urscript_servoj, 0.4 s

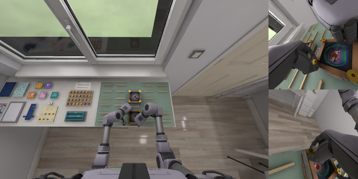R joints -8 -7 89 -160 109 46, 235 -52 76, -3 3 -100, -73 69 4, 10, tips 15 29 124, 22 64 126, 5 44 74, -11 40 66, -27 38 60. L joints -18 -6 96 -152 53 121, 338 49 75, 3 -3 -100, -72 69 -4, 9, tips 16 -30 125, 22 -63 126, 5 -44 74, -11 -40 65, -27 -38 59. Torso joints 776. Base. Head 0 69. Camera 216 0 924, 36 0 -93, 0 -100 0
servoj([-0.1395, -0.1298, 1.5491, -2.7906, 1.9079, 0.8068]) # right
rq_move(227) # right
set_thumb([0.015, 0.029, 0.124]) # right
set_index([0.022, 0.064, 0.126]) # right
set_middle([0.005, 0.044, 0.074]) # right
set_ring([-0.011, 0.040, 0.066]) # right
set_little([-0.027, 0.038, 0.060]) # right
servoj([-0.3156, -0.0994, 1.6804, -2.6467, 0.9208, 2.1094]) # left
rq_move(232) # left
set_thumb([0.016, -0.030, 0.125]) # left
set_index([0.022, -0.063, 0.126]) # left
set_middle([0.005, -0.044, 0.074]) # left
set_ring([-0.011, -0.040, 0.065]) # left
set_little([-0.027, -0.038, 0.059]) # left
set_torso([0.776])
set_base([0.000, 0.000, 0.0000])
set_head([0.0017, 1.1984])

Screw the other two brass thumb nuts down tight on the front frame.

servoj([-0.1538, -0.1224, 1.5603, -2.7648, 1.8872, 0.8429]) # right
rq_move(255) # right
set_thumb([0.017, 0.056, 0.115]) # right
set_index([0.020, 0.039, 0.115]) # right
set_middle([0.005, 0.044, 0.071]) # right
set_ring([-0.011, 0.040, 0.063]) # right
set_little([-0.027, 0.038, 0.057]) # right
servoj([-0.3017, -0.0899, 1.6666, -2.6230, 0.9431, 2.0698]) # left
rq_move(255) # left
set_thumb([0.017, -0.046, 0.120]) # left
set_index([0.021, -0.047, 0.120]) # left
set_middle([0.005, -0.044, 0.071]) # left
set_ring([-0.011, -0.040, 0.063]) # left
set_little([-0.027, -0.038, 0.058]) # left
set_base([0.000, 0.000, -0.0002])
set_head([-0.0008, 1.1981])
